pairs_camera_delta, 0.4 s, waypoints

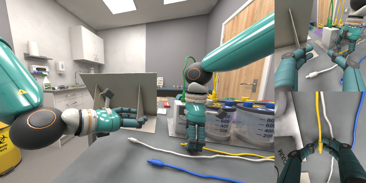R 185 179 319, 0 99 14, -26 13 -96, 7, tips 0 -12 144, 12 11 146, -12 13 146. L 1 87 325, 75 10 66, 65 10 -75, 38, tips 0 28 145, 12 -27 146, -12 -27 147. Base. Camera 241, 0 -99 -14

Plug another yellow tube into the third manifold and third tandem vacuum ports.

R: position x=+2 y=-57 z=-8 rotation rx=-0.2 ry=+0.8 rz=+0.0 grip=-7 thumb thumb_x=+0 thumb_y=+26 thumb_z=-15 index index_x=+0 index_y=-20 index_z=-10 middle middle_x=+0 middle_y=-22 middle_z=-10 | L: position x=+33 y=+7 z=-16 rotation rx=+0.1 ry=+3.5 rz=+0.4 grip=+1 thumb thumb_x=+0 thumb_y=+1 thumb_z=+0 index index_x=+0 index_y=-1 index_z=+0 middle middle_x=+0 middle_y=-1 middle_z=+0 | base forward=+0 left=+0 turn_left=+0.0
